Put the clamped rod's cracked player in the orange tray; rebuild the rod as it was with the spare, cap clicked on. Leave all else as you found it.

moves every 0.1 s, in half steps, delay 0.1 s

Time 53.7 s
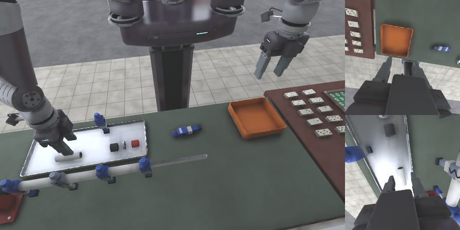C551 R420624318500600500517500401045e432507351 L577587360500600500401500484056e565470394

R607460481
R607460483
R609460483
R609460481
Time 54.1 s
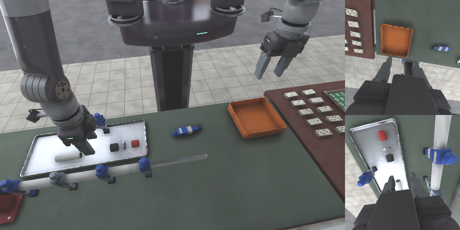C551 R445614314499600500517500401045e450497351 L577587360500600500401500484056e565470394

R607460481
R607460481
R607462481500502498500
R604466473
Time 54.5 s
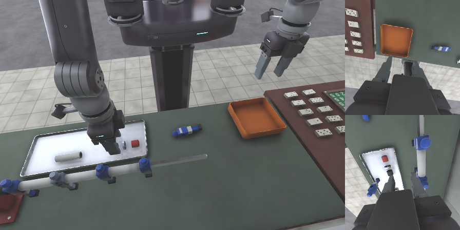C551 R466606310499600500517500401045e464493353 L577587360500600500401500484056e565470394

R597476458
R575490449
R543504453
R518508467
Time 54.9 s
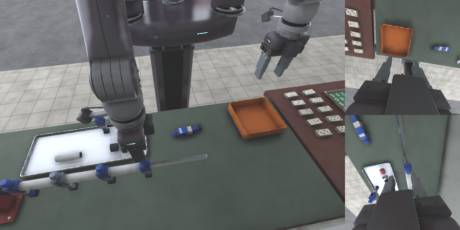C551 R482603301499600501516501401045e472497350 L577587360500600500401500484056e565470394

R505506486
hold
hold
hold
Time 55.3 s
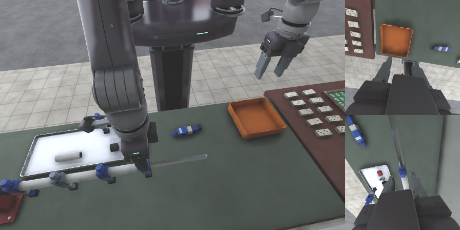C551 R482603299500600500516500401045e473498349 L577587360500600500401500484056e565470394

hold
R500512500500500500492
R500526500
R500546502
R500558502
